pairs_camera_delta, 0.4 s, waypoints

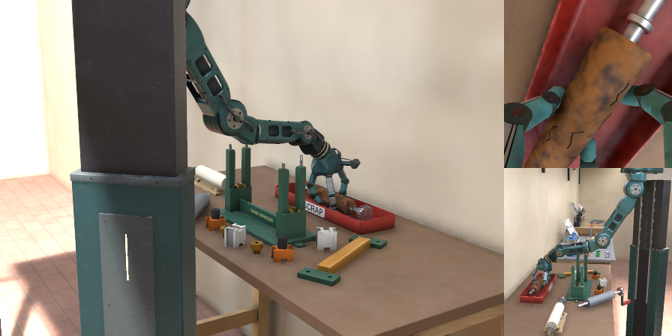R 236 95 1881, 18 92 34, -87 31 -39, 63, tips 0 -35 159, 37 21 153, -37 21 153. Base. Camera 574, 1 -97 -24

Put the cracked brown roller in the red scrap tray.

position x=-1 y=+6 z=+2 rotation rx=+0.4 ry=+0.1 rz=-0.2 grip=-15 thumb thumb_x=+0 thumb_y=+38 thumb_z=-14 index index_x=-25 index_y=-14 index_z=-8 middle middle_x=+24 middle_y=-14 middle_z=-8 | base forward=+0 left=+0 turn_left=+0.0
